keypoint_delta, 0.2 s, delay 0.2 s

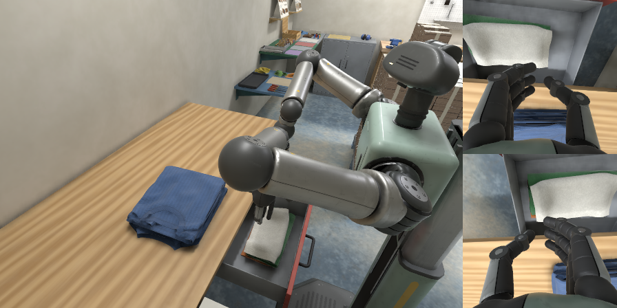R 204 682 840, 1 100 0, -37 1 -93, 15, tips 0 -17 145, 23 15 147, 0 15 147, -23 15 147. L 125 683 640, 1 100 0, -39 0 -92, 13, tips 0 16 145, 23 -15 147, 0 -15 146, -23 -15 147. Base. Camera 1635, 2 55 83, 100 -3 0

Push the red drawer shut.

R498501498t500500500i500500500m500500500r500500500 L498501499499500495503500504t500501500i500500500m500500500r500500500 B487488501
